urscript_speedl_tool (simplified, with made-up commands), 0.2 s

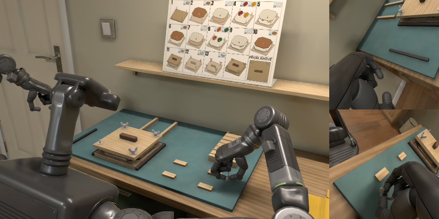R 183 537 733, 0 100 0, -99 0 16, 1, tips 18 34 106, 19 57 108, 6 43 66, -10 40 59, -21 39 53. L -468 447 1062, 0 100 0, -90 0 -43, 16, tips 17 -25 107, 17 -68 108, 6 -44 74, -10 -40 66, -21 -39 59. Base. Camera 578, 0 39 92, 100 1 0

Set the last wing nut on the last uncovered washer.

right: speedl(in_tool([-0.047, 0.180, -0.121, 0.01, 0.01, 0.93]), a=5)
right: rq_move(255)
right: set_thumb([0.000, 0.000, 0.000])
right: set_index([0.000, 0.000, 0.000])
right: set_middle([0.000, 0.000, -0.007])
right: set_ring([0.000, 0.000, 0.000])
right: set_little([-0.002, 0.005, -0.005])
left: speedl(in_tool([0.000, 0.000, 0.000, 0.00, 0.00, 0.00]), a=5)
left: rq_move(213)
left: set_thumb([0.000, 0.000, 0.000])
left: set_index([0.000, 0.000, 0.000])
left: set_middle([0.000, 0.000, 0.000])
left: set_ring([0.000, 0.000, 0.000])
left: set_little([0.000, 0.000, 0.000])
set_base([0.000, 0.000, 0.00])
